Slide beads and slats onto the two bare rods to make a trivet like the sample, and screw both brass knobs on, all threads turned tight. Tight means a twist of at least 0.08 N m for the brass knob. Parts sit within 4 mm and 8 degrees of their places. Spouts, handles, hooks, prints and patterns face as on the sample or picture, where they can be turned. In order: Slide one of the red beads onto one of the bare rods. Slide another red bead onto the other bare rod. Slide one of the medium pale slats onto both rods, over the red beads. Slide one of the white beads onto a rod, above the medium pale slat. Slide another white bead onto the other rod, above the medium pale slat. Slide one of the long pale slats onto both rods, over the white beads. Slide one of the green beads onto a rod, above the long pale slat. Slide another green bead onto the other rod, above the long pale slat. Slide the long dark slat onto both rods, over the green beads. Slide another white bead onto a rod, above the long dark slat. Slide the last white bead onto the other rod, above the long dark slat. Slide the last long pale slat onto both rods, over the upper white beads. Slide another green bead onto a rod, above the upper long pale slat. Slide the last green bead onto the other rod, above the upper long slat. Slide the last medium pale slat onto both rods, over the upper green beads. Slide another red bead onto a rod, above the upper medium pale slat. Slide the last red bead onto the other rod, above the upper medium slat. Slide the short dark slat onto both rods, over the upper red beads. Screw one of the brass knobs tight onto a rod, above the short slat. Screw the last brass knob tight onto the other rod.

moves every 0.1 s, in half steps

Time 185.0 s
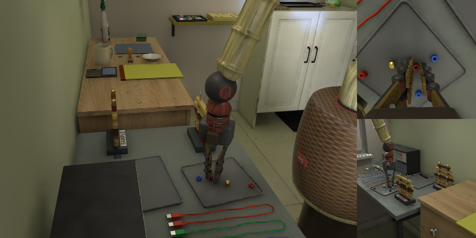C528 R533643440500600500407500536013e580481452

hold
hold
R501484502
R503466503
R503436503500504500500
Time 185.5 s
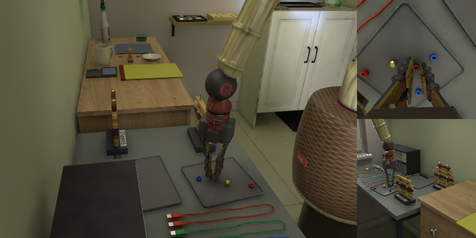C528 R533641440500600500407500536013e582479453

R502414506500512500500
R500402510500524500500
R500404513500534500500
R500406518500538497500
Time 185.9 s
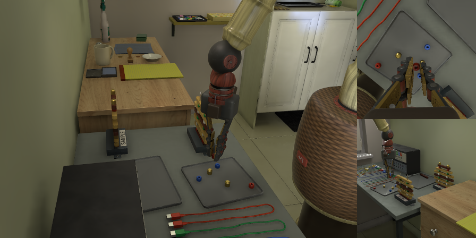C528 R533622441499600500413499550013e593467456

R497408525500540497500
R498412535502540499500
R498416545500540500500
R497424557500540500500
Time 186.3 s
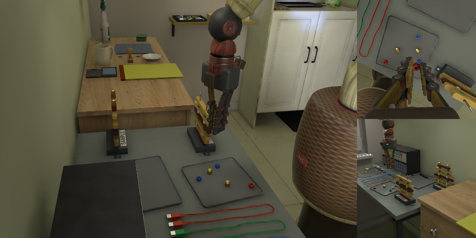C528 R532603448499600500431500573013e604458462

R496434568502540499500
R495452579502540499500
R493464586502540499500
R494474590502540499500
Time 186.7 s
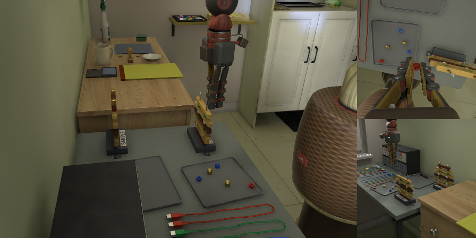C528 R531593464500600499456500590013e609454468

R495478592500540500500
R495486592501532502500
R494494588503522500500
R497508559503512500500
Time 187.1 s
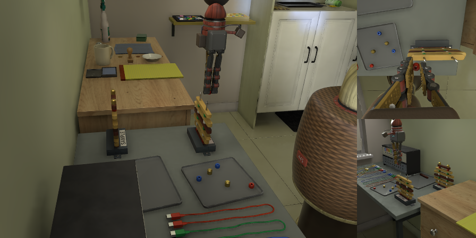C528 R529590483500600499478501597013e609454475

R500518528
R502514509
hold
hold
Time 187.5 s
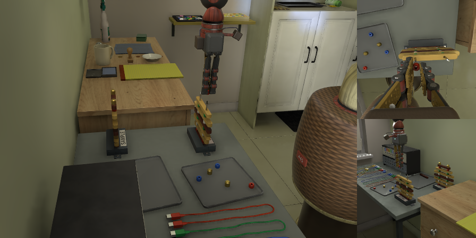C528 R529593487500600500480500598013e608455476

hold
hold
R502498499
hold
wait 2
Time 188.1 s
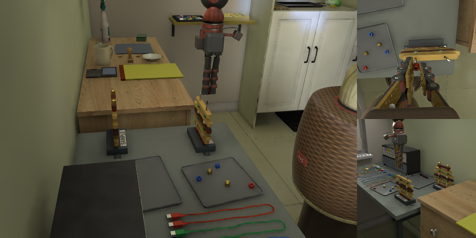C528 R529593486500600500479500598013e608455476

R504506499
R504518499
R504524499
R503522500
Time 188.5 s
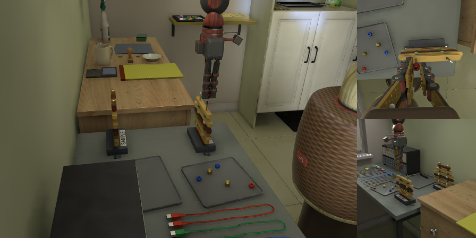C528 R529597486500600500479500598013e606456476

R503520500
R503518500
R500524500
R503532500
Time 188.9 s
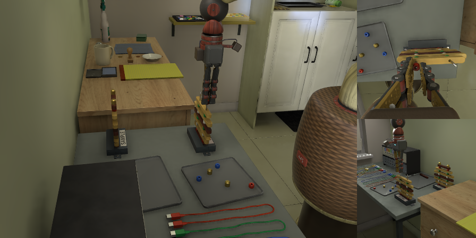C528 R529602486500600500480500598013e603458477

R503530500
R503520500500500500513
R503508500
hold
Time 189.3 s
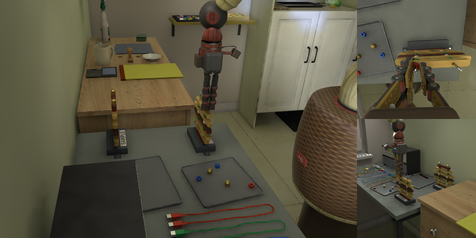C528 R529607486500600500480500598015e600460477

hold
hold
hold
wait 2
R502484499
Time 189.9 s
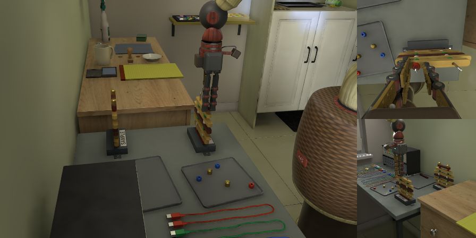C528 R529607486500600500480500598026e600460477

R502468499
R505440493
R515424483
R529436453
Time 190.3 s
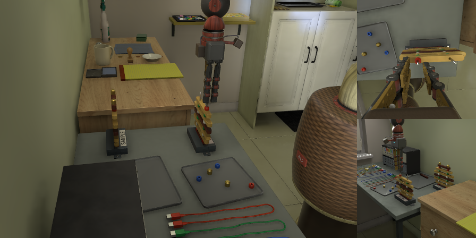C528 R530596484500600500479500598026e607455475

R548464422
R557492405
R558506404
R559520405
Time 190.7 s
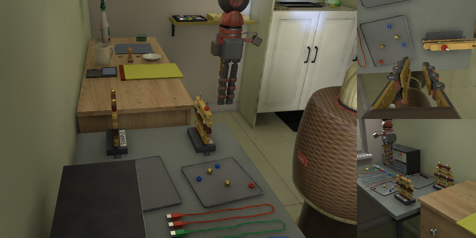C528 R541593466499600501480499598026e617451469

R558528406
R556540410
R554550415
R551564423
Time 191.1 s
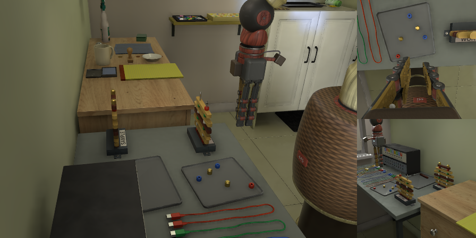C528 R553601447500600501480499598026e619452463

R544576431
R535590445
R528598459
R520598474
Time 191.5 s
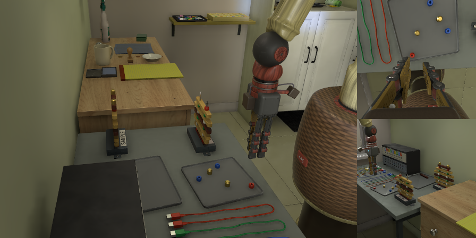C528 R560619435500600501480499598026e609460454

R513588487
R507566496
R503540500
R501518502
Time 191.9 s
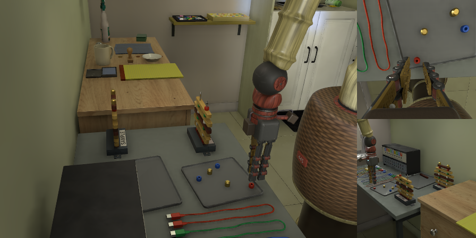C528 R561634432500600500480500598026e599469449

R503504503
hold
hold
hold
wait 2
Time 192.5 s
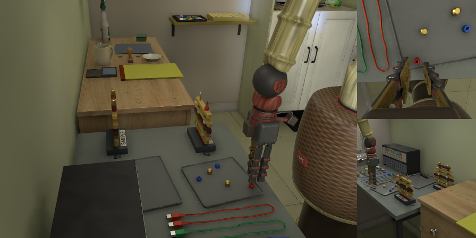C528 R561635433500600500480500598026e598470448

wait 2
R501504504
R501512504
R501522504
R500528503
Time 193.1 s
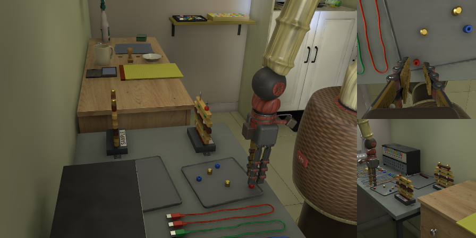C528 R561637433500600500480500598026e596472448

R501526504
R501516502
R503506503
hold
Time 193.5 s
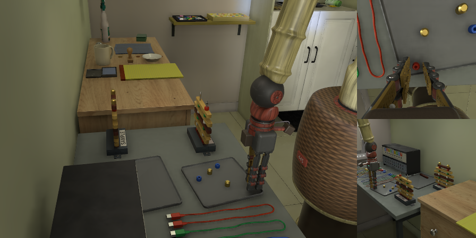C528 R561643433500600500480500598026e593475447

R501496502
R501496502500500500474
hold
hold
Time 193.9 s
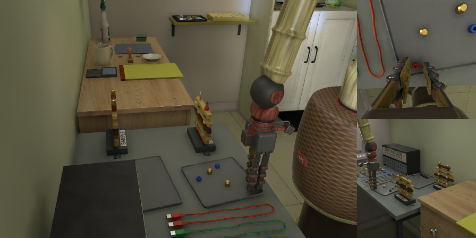C528 R561642433500600500480500598026e593475447

hold
hold
hold
hold
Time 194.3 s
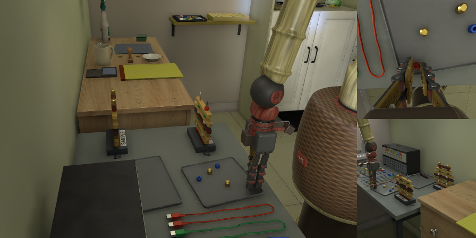C528 R561642433500600500480500598014e593475447

hold
hold
hold
hold
hold
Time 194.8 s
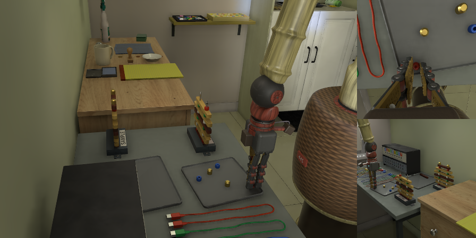C528 R561642433500600500480500598013e593475447

R501486502
R501470502
R500444503
R499422506
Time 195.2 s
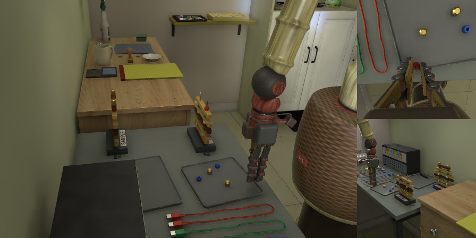C528 R561634433500600500479500598013e597471448

R497404513
R494398521
R485398533
R479402543
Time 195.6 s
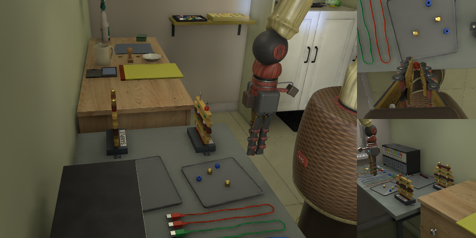C528 R559614438500600499479500598013e611458456

R475408554
R469418566
R465432577
R459444585
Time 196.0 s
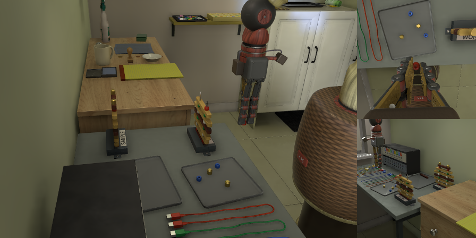C528 R552598452500600499479501598013e620452464

R456456592
R455466596
R454476599
R454482599
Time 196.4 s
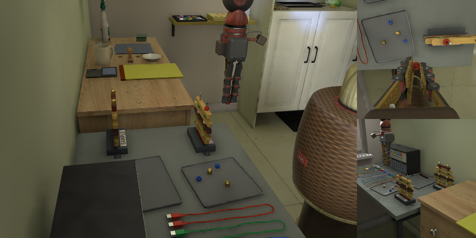C528 R542591472500600499479501598013e619451470

R454484599
R454486599
R453486600
R454488599
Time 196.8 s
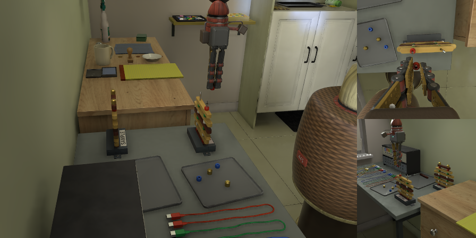C528 R533589489500600499479501598013e612453477

R459494592
R465504577501500502500
R478514549
R492520522
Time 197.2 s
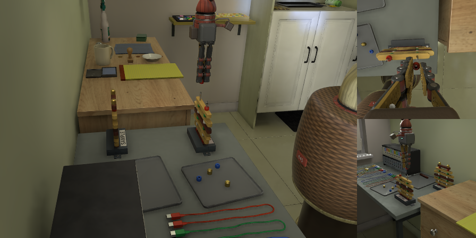C528 R525591506500600499480501598013e604456483

R501514504
hold
hold
R503496500
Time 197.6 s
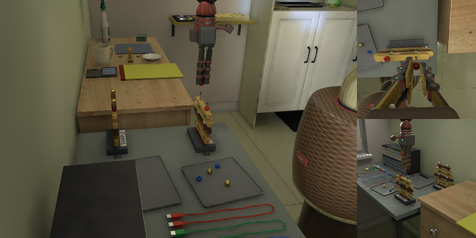C528 R525592506500600500479500598013e603457484

hold
hold
hold
R503496497
hold
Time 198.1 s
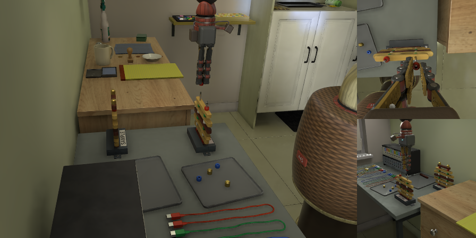C528 R525592506500600500479500598013e604457484

hold
hold
R502508499
R502518499
R502524499
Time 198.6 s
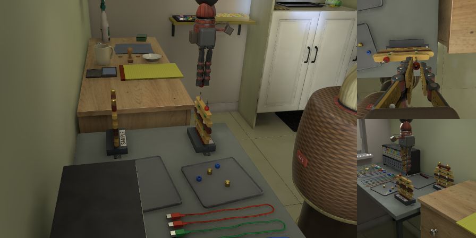C528 R525594506500600500479500598013e602458484

R500522500
R503518500
R504518499
R504524499
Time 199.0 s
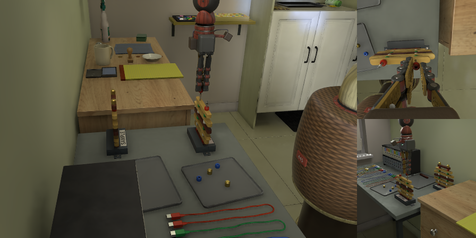C528 R525599506500600500479500598013e600459485

R502532499
R502530499
R502520499500500500513
R503508500
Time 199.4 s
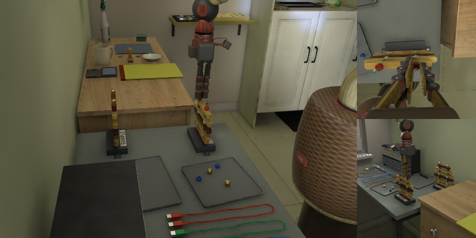C528 R525605506500600500479500598013e596462486

hold
hold
R503496497
hold
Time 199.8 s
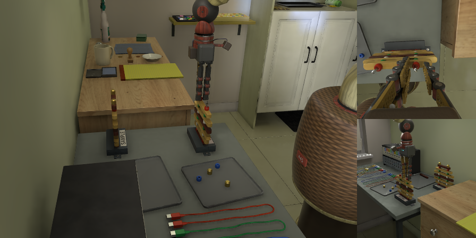C528 R525606506500600500480500598026e596462486

hold
hold
R502484499
R500466497
R495440491501498502500
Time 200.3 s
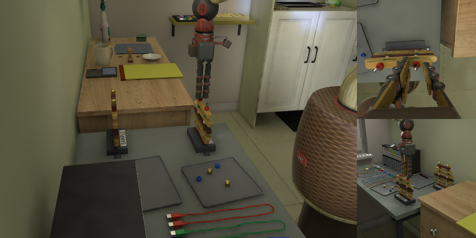C528 R525603506500600500479500598026e598461485

R485426479501494502500
R462444451500484500500
R444478425499474498500
R432504413499466498500
